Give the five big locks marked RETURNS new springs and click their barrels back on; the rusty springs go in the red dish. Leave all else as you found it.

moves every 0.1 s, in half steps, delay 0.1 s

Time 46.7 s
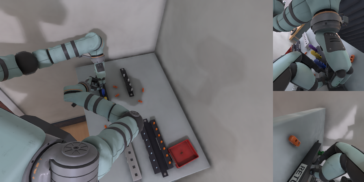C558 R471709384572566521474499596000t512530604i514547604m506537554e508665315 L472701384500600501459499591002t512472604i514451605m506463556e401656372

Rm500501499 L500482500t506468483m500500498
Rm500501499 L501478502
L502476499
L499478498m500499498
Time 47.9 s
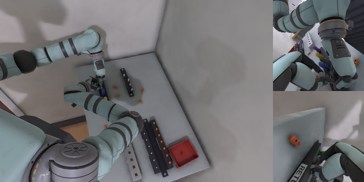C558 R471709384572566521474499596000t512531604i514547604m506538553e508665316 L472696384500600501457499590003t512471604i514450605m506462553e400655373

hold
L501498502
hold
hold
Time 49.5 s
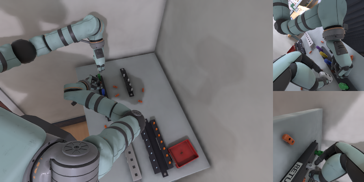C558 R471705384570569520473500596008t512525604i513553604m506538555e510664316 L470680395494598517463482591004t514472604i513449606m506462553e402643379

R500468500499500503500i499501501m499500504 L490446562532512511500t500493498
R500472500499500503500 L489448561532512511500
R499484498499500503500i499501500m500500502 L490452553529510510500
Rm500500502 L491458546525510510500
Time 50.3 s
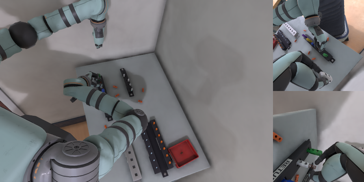C558 R471700384568571519473500596010t513523604i512555605m505537561e511662316 L468665415487586549478450584004t514472604i513449606m506462553e408627381

Rm500500501
hold
Lt499493498
Rm500499501
L496498495
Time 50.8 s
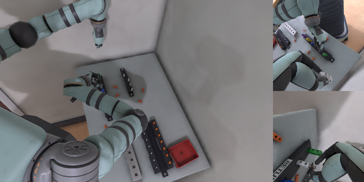C558 R471700384568571519473500596010t513523604i512555605m505537562e511662316 L468664415487586549478449583004t514472604i513449606m506462553e408627381

hold
L496498495
hold
hold
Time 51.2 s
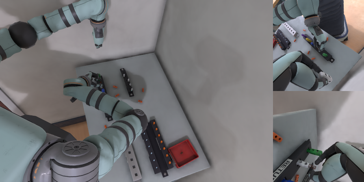C558 R471700384568571519473500596010t513523604i512555605m505536562e511662316 L467665415487586549478449583004t513472604i513449606m506462553e407627381

L498496496
Rt500504500i501495500
R497498499
hold
Rt500503500i500495500
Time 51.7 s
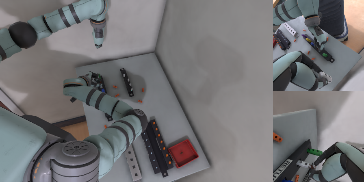C558 R471700384568571519473500596004t513527604i513551605m505536562e511663316 L467665415487586549478449583004t513472604i513449606m506462553e407627381

Rt500503500
hold
Rt500503501i500499500
Rt500499500i500498499m500500499
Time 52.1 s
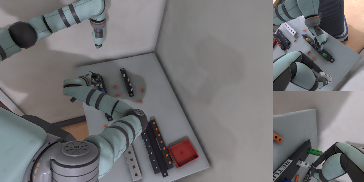C558 R471700384568571519473500596000t513529604i513548606m505536562e511662316 L467665415487586549478449583004t513472604i513449606m506462553e407627381

Rt500499500
Rt500501499i501497499
Ri500498500m500500499
hold
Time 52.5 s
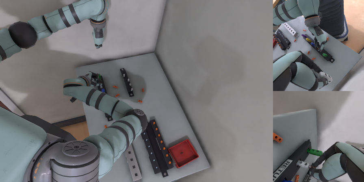C558 R471700384568571519473500596000t513529604i514546605m505536562e511662316 L467665415487586549478449583004t513472604i513449606m506462553e407627381

hold
hold
R499488498t500501500
R499478498
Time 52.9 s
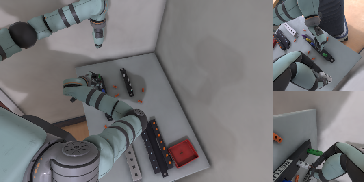C558 R471700384568571519473500596000t513529604i514546605m505536561e511662316 L467665415487586549478449583004t513472604i513449606m506462553e407627381

R500470496500502500500
R505468493500504500500
R520478482500510500500
R538490469503518501500e517510474
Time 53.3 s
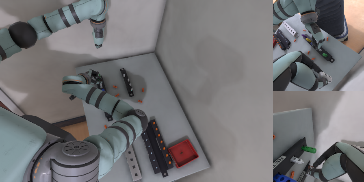C558 R473694382568571516477500597000t513529604i514546605m505536561e512663315 L467665415487586549478449583004t513472604i513449606m506462553e407627381

R559498452503526501500e524520458
R574502441501532502500e525528441
R578504436501536502500e522530434
R580504435501538502500e519528433
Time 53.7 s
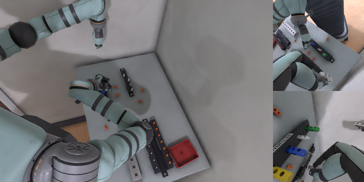C558 R486695372569573504495498600000t513529604i514546605m505536561e517667306 L467665415487586549478449583004t513472604i513449606m506462553e407627381

R582504434501538502500e518526431
R583502436501538502500e516522431
R581502437500536500500e515516433
R582504434500536500500e515512433
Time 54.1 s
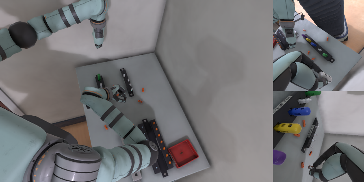C558 R506696356565574484526498596000t513529604i514546605m505536561e522673287 L468664415487586549478449583004t513472604i513449606m506462553e408627381

R582504434501538502500e513508434
R583502436501538502500e510504438 Lt499494498
R583502436501538502500e511500439
R582502434501536502500e512496441
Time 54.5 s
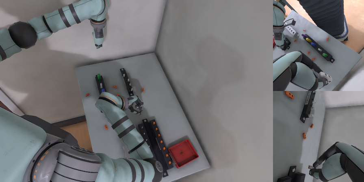C558 R522697343558576469549498587000t513529604i514546605m505536561e524674275 L468664414487586549478449583005t513473604i513449606m506462553e408627381

R582504434501536502500e512492446
R583504436500538500500e512488450
R583502436500538500500e513484454
R584502434501536502500
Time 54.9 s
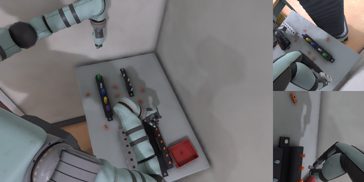C558 R540699328546577455571499570000t513529604i514546605m505536561e527672263 L468664414487586549478449583005t512473604i513449605m506462553e408627381

R584502434501536502500
R580502435501536502500
R572506441503532501500e513478472
R561510451501528502500e515478480
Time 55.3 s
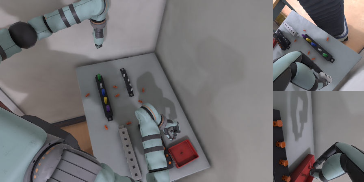C558 R560701312529579445588500547000t513529604i514546605m505536561e530666251 L468665414487586549478449583005t512473604i513449605m506462553e407627381

R540522468500518500500
R518536482500508500500 Lt501492498
R505534493500504500500
R499524498
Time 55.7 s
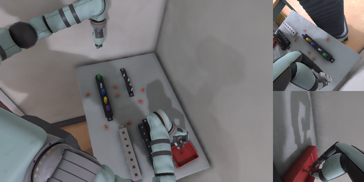C558 R566707308523579443592501538000t513529604i514546605m505536561e531665249 L468665415487586549478449583005t512473604i513449605m506462553e407627381

R497510499
hold
hold
hold
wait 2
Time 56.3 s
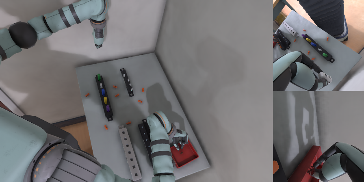C558 R566709308523579443593500538000t513529604i514546605m505536561e531665249 L468665414487586549478449583005t512473604i513449605m506462553e407627381

R496496502 Lt502493498
hold
hold
hold
Rt500501500i500499500
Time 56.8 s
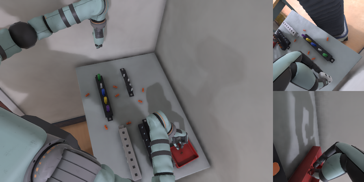C558 R566709308523579443593500538000t513529604i514546605m505536561e531665250 L468665415487586549478449583005t513473604i513449605m506462553e407627381

R497498499t500499500i500499500
Ri500501500
R497494499t500498500i500502500
R499480498t500497500i500503500
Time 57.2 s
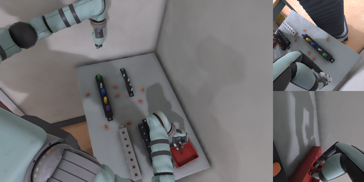C558 R566710308523579443593500538001t513528604i514546606m505536561e531666250 L468665414487586549478449583005t513473604i513449605m506462553e407627381

R497466499t500497500i499504500
R489456510502496499500t500497500i499506500m500500501
R480456523502492499500t500499500e503500516
R466472545501486502500
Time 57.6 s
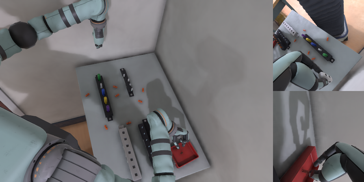C558 R565703310524579444592500540007t513525604i513551606m506536561e531665251 L468664414487586549478449583005t513473604i513449605m506462553e407627381

R451488565502480504500i500502500
R441496577504476505500
R438498583504476505500e493514561
R436498584504474505500e495510564
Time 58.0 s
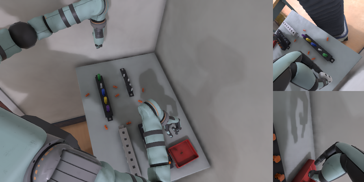C558 R554701325531581450584501554008t513525604i513554605m506536562e529670262 L468665415487586549478449583005t513473604i513449605m506462553e408627381

R438498583504474505500e494506563
R438498583505474506500e493504563
R438498583505474506500e492500566
R438498583504474505500e492496566
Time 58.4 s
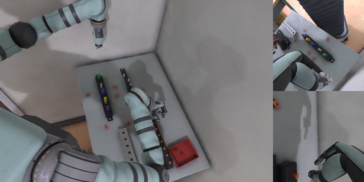C558 R541701344536583459572503569008t513525604i513554605m506536562e527671276 L468665415487586549478449583005t513473604i513449605m506462553e408627381

R438498583504474505500
R438498583505472506500
R438498583505472506500
R438498583505474506500
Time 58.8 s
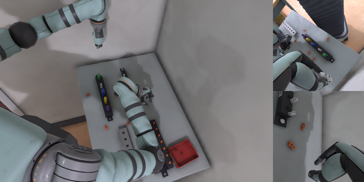C558 R528702363541586469557503582008t513525604i513554605m506536562e524670290 L468665415487586549478449583005t513473604i513449605m506462553e408627381

R438498583505474506500e485480567
R439498582505474506500e484476565
R439498582505474506500e479476563
R439498582505474506500e476476560
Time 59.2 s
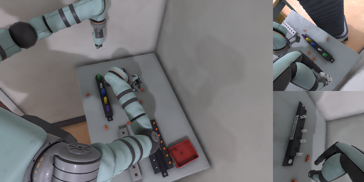C558 R516702380542588478542503591008t513525604i513554605m506536562e521667301 L468665415487586549478449583005t513473604i513449605m506462553e407627381

R442498579505474506500e472476558
R450498568504478505500e474478548
R460498555504482505500
R470498539504486503500
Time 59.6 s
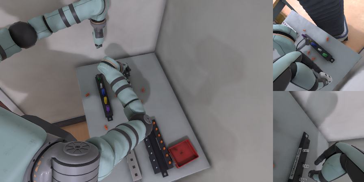C558 R503703399543590489523501597008t513525604i513554605m506536562e513661316 L467665415487586549478449583005t513473604i513449605m506462553e407627381

R483496524504492503500
R492496511503496501500
hold
hold
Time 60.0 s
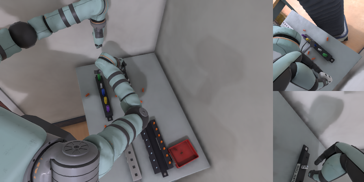C558 R500702404542590493517500598008t513525604i513554605m506536562e512660318 L467665415487586549478449583005t513473604i513449605m506462553e407627381

hold
hold
R498498496
R500498496
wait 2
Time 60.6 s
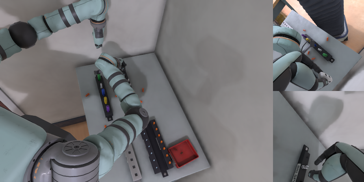C558 R500703404542590493517500598008t513525604i513554605m506536562e512660318 L467665415487586549478449583005t513473604i513449605m506462553e407627381

hold
R497508499
R497520499
R499520498
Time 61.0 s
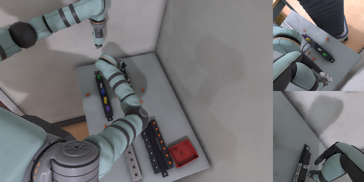C558 R500705404542590493517500598008t513525604i513554605m506536562e511661317 L467665415487586549478449583005t513473604i513449605m506462553e407627381

R499516498
R496508497501500502500
hold
hold
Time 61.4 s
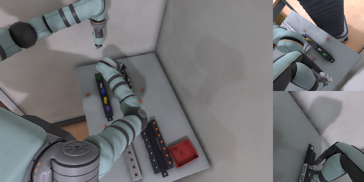C558 R500708403541591493518500598008t513525604i513554605m506536562e511662317 L468665415487586549478449583005t513473604i513449605m506462553e407627381

hold
R499498498
Rt500505500i500494500
R500498500
Rt500505500
Rt500502499
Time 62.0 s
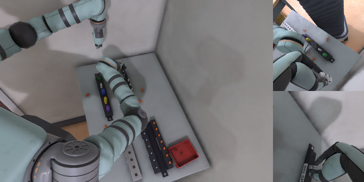C558 R500708404541591493518500598002t513528605i513549606m506536562e511662317 L467665415487586549478449583005t513473604i513449605m506462553e407627381

Ri500498499
hold
Rt500501500
Ri500499500m500500499
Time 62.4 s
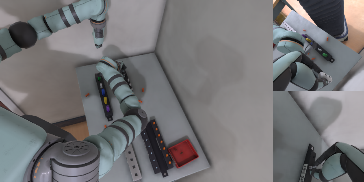C558 R500708404541591493518500598000t513529604i513547605m506536562e511662317 L467665415487586549478449583005t513473604i513449605m506462553e407627381

hold
hold
hold
R497488499
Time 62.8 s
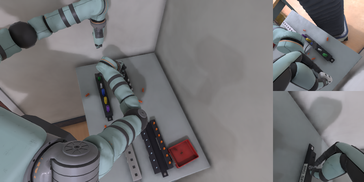C558 R500708404541591493518500598000t513530604i513547605m506536561e511662317 L467665415487586549478449583005t513473604i513449605m506462553e407627381

R497478499
R496466497
R493460495500498500500
R479464484500490500500e512492497
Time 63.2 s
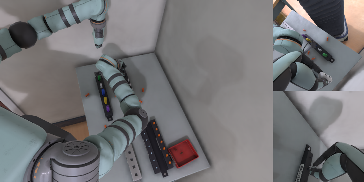C558 R500703404541591493517500598000t513530604i513547605m506536561e512661317 L467665415487586549478449583005t513473604i513449605m506462553e407627381

R459472469499482498500e513500490
R438476454499476498500e511510481
R423480446500470500500e508514480
R426484447498472501500
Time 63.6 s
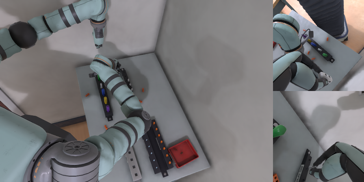C558 R489698396543591500502499600000t513530604i513547605m506536561e515662313 L468665415487586549478449583005t513473604i513449605m506462553e407627381

R434490454498480501500
R444496462500486500500
R454500469500492500500
R464504475
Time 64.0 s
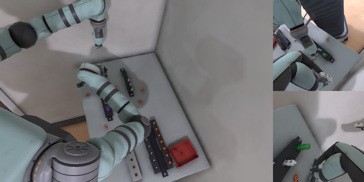C558 R477696388542591506488499599000t513530604i513547605m506536561e514665311 L467665415487586549478449583005t513473604i513449605m506462553e407627381

R474504482
R486500489
hold
hold
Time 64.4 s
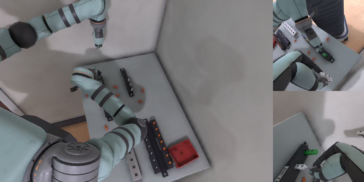C558 R471697384542591506487500599000t513530604i513547605m506536561e511668310 L467665415487586549478449583005t513473604i513449605m506462553e408627381

R499500498503500501500
R498502496506500504500
R498504496505500502500
R499506498
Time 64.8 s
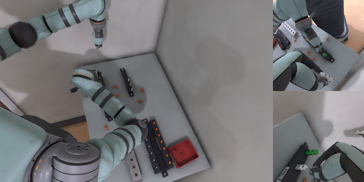C558 R471698384541591508487497599000t513530604i513547605m506536561e512668309 L467665415487586549478449583005t513473604i513449605m506462553e407627381

R499506498
R499506498
hold
hold
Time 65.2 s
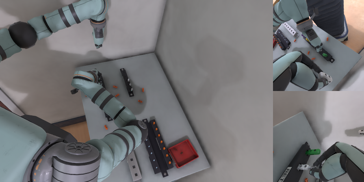C558 R471700384541591508487497599000t513530604i513547605m506536561e512669309 L467665415487586549478449583005t513473604i513449605m506462553e407627381

hold
L496498497
Rt500501500i500499500 L497500495
Rt500499500i500501500 L500506487495498498500
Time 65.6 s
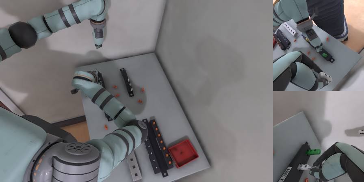C558 R471700384541591508487497599000t513530604i513547605m506536561e512669309 L467665414487586549478449583005t513473604i513449605m506462553e407628381

Rt500498500i500502500 L501514475487498495500
Rt500497500i500503500 L503526461479496492500
R496498497t500496500i499504500 L505534449472494491500
R485494496t500495500i499507500m500500501 L504538443469492490500
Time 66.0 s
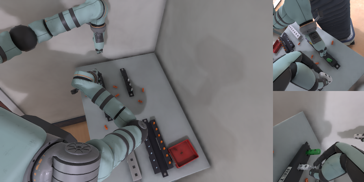C558 R471700384541591508487497599004t513527604i513550605m506536561e512669308 L469671406490593535473464589005t513473604i513449605m506462553e406633380

R473492491502500499500 L504540443468492489500
R470494483502498495500e483506506 L504540443468492489500
R469496477502496486500e483506506 L504540443469492490500
R484502472502496477500 L506536448472494491500
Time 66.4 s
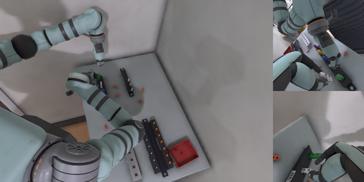C558 R465699381545589510485496599010t512523604i513555605m506536562e508671309 L470681393496599512466488593005t513473604i513449605m506462553e403643379

R500510467503494470500 L505532455476494491500
R506512466502492466500 L502528466484496494500
R507514468502494466500 L502526477492498497500
R507512472503494470500 L501522484
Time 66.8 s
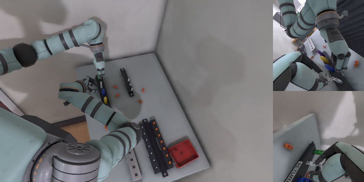C558 R467702375562577514480498598010t513523604i513556605m506536562e507673308 L472687386500600499463501593005t513473604i513449605m506462553e402649376

R507508477501496475500 L498516487
R502504486500498487500 L498508492
hold
hold
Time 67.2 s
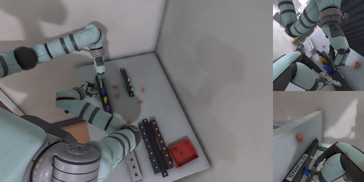C558 R468703371572567517477500597010t513523604i513556605m506536562e506675306 L472691384500600499462501593005t513473604i513449605m506462553e401652375

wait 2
L497496499
L498496501
hold
L499496498
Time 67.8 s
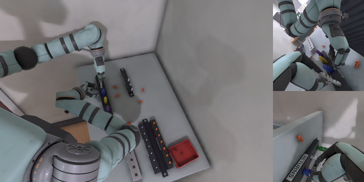C558 R468703372572567517478500597010t513523604i513556605m506536562e506675306 L472691384500600499462501593005t513473604i513449605m506462553e402652375

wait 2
L499502498
L499508498499500498500
L496512497
L496516497
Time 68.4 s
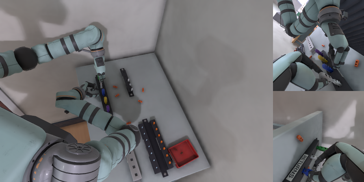C558 R468703372572567517478500597010t513523604i513556605m506536562e506675306 L472692384501600498462502593005t513473604i513449605m506462553e402652374

L499516498
L499514498
L499512498
L497510499
